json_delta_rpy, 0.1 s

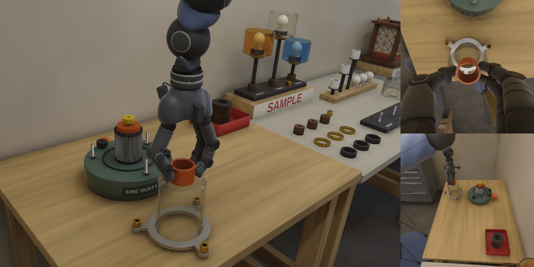R 678 96 942, -1 -1 -100, -48 -88 1, 42, tips 0 -33 176, 15 33 178, -15 31 178. Camera 387 713 1345, 35 -83 -43, -91 -41 7

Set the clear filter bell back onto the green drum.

{"arm": {"position": {"x": 0.0, "y": 0.0, "z": 3.1}, "grip": 0.18}}
